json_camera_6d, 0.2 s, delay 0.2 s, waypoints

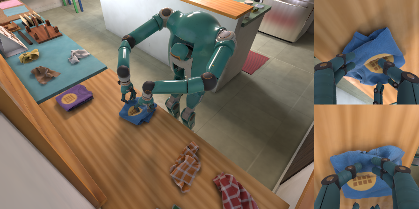R -184 -27 1250, 5 70 72, 65 -57 51, 20, tips 0 -19 145, 12 18 147, -12 18 147. L -85 36 1178, -18 54 82, -96 7 -26, 47, tips 0 32 145, 12 -32 147, -12 -32 147. Base. Camera 1761, 0 -67 -74
{"right": {"position": [-0.184, -0.027, 1.250], "rotation": [-0.758, -0.440, 0.480, 0.650, -0.566, 0.507], "gripper": 0.020, "thumb": [0.000, -0.019, 0.145], "index": [0.012, 0.018, 0.147], "middle": [-0.012, 0.018, 0.147]}, "left": {"position": [-0.085, 0.036, 1.178], "rotation": [0.199, 0.841, -0.503, -0.963, 0.073, -0.259], "gripper": 0.047, "thumb": [0.000, 0.032, 0.145], "index": [0.012, -0.032, 0.147], "middle": [-0.012, -0.032, 0.147]}, "base": [0.000, 0.000, 0.000]}

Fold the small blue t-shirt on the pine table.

{"right": {"position": [-0.184, -0.024, 1.253], "rotation": [-0.762, -0.437, 0.478, 0.646, -0.566, 0.513], "gripper": 0.020, "thumb": [0.000, -0.018, 0.145], "index": [0.012, 0.018, 0.147], "middle": [-0.012, 0.018, 0.147]}, "left": {"position": [-0.083, 0.039, 1.175], "rotation": [-0.075, 0.866, -0.494, -0.972, -0.173, -0.157], "gripper": 0.061, "thumb": [0.000, 0.040, 0.145], "index": [0.012, -0.038, 0.147], "middle": [-0.012, -0.038, 0.147]}, "base": [0.000, 0.000, 0.000]}
